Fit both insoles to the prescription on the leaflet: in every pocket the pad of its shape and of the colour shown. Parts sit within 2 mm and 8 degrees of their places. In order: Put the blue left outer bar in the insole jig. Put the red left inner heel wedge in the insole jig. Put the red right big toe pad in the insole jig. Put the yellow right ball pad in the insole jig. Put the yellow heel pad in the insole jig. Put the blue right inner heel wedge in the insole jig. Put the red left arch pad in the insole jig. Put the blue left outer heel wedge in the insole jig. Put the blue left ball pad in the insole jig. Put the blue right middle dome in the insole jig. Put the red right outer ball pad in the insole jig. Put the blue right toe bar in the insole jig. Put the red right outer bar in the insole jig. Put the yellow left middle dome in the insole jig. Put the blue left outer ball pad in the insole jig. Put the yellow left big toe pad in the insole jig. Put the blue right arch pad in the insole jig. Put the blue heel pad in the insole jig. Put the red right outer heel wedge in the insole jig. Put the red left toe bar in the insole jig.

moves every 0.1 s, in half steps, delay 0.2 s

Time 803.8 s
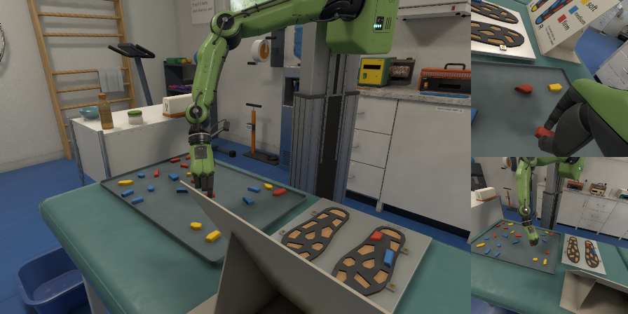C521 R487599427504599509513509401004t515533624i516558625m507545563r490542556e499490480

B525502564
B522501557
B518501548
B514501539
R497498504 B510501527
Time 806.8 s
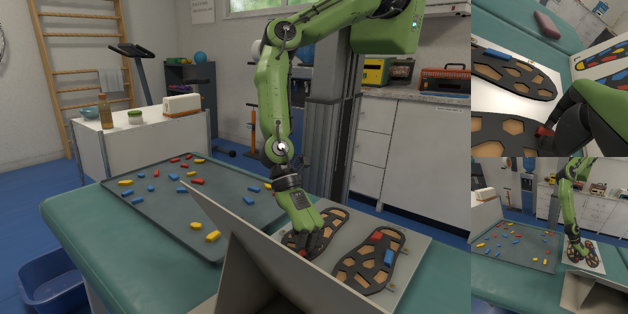C521 R536605381500600500542500409005t516532624i516559625m507545564r490542557e528500445

hold
Rt500499500i500502500m500500501r500500501
Ri500502500m500499505r500499505
hold
Ri499502500m500500504r500499506
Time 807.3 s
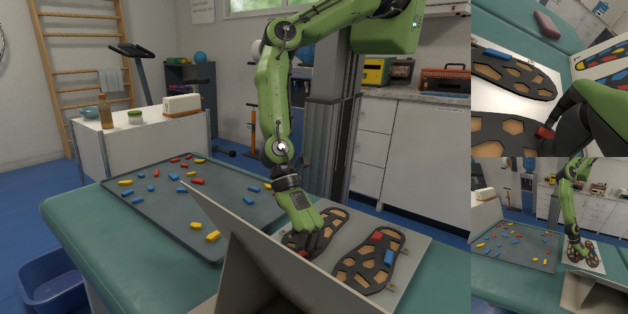C521 R536605381500600500542500409010t515529624i516562625m507545564r490542557e528500445

R500496500m499501504r500499505
R500494500502500499500
R501490502504500500500r500500502
R502482499506500499500m500500502r500500501
R495474498511502499500m500500502
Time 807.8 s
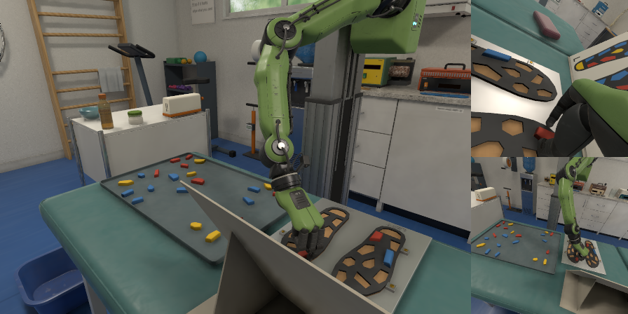C521 R536604381501600501542501409011t515529624i515565625m506544571r490540565e528498444

R467474506516514501500m500500502r500500501
R438480514521528501500m500500502
R415488523518538500500
R404494531513542500500
R400500538509544500500m500500501
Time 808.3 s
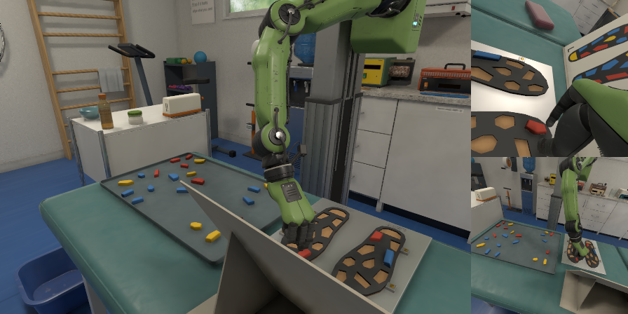C521 R527599383502599514529513405011t515529624i515565625m506544573r490540566e527489440

R402504537504546503500
R405502529500550509500
R409498520496550513500
R425494507493542513500i500500501
R447492498493532513500
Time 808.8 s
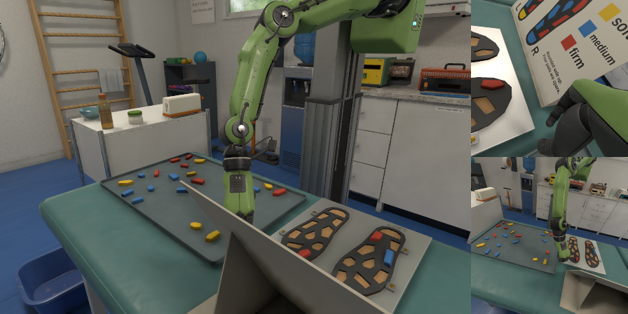C521 R500598392506599516484517403011t515529624i515565625m506544574r490540566e524491447

R474494498496518509500
R493498499
hold
hold
hold
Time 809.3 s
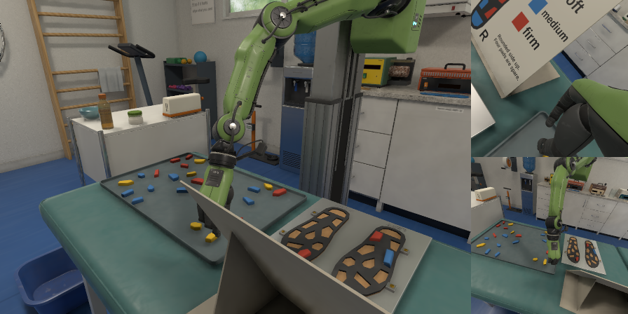C521 R490597392502599511464511407011t515529624i515565626m506544574r490540566e524491447

hold
B500500495
B500500480
R498500501 B500500462
R496500505 B500500451
B500500451
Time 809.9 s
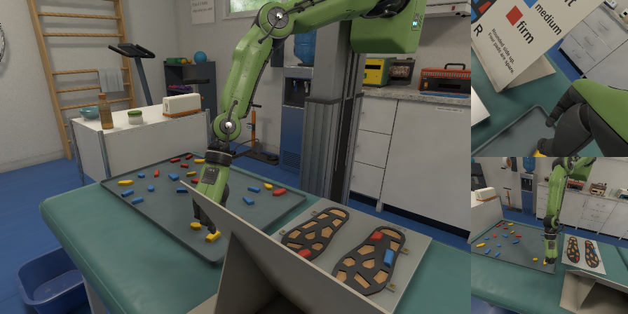C521 R483597400502599511459511410011t515529624i515565626m506544574r490540566e520491453

B500500460
B500500478
R503500496
R504500495
hold
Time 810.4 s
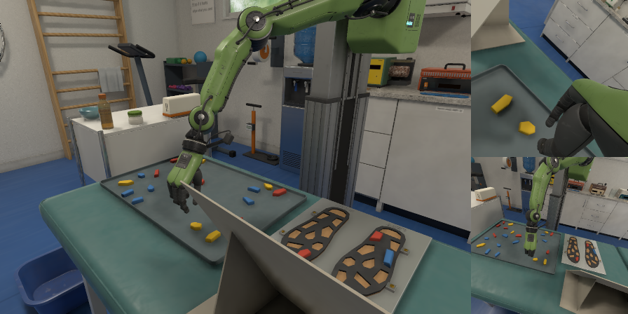C521 R469597417504599510448511415011t515529624i515565626m506544574r490540566e512491465

R500498500
hold
hold
R502502499498500501500t500499500
R504520491492498502500t500495500i500504499
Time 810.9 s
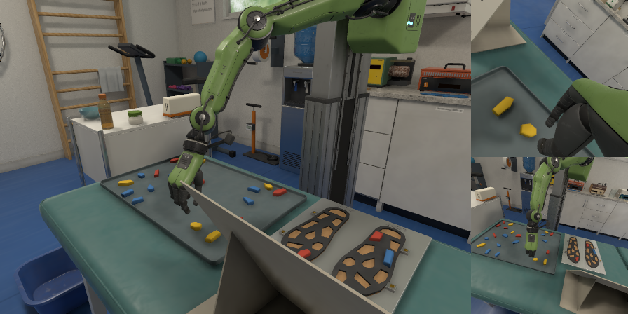C521 R470597416504599511449511415011t515529624i515565626m506544574r490540566e513491465

R507536483487496505500
R508538485488498504500
R505532493490500503500
R503524496495500503500
R502518499496500502500
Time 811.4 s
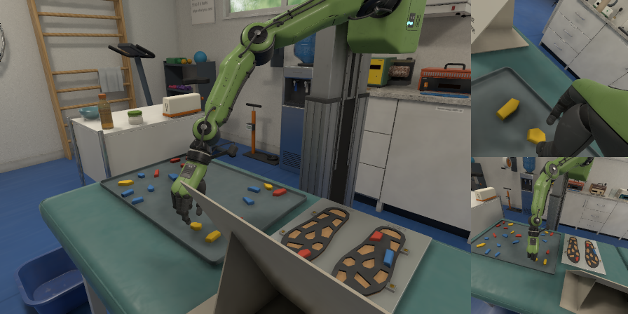C521 R471605413501600502450502414017t515524624i515569625m506544574r490540566e516503468

R502514499496500502500
R500510500
R500504500
hold
hold
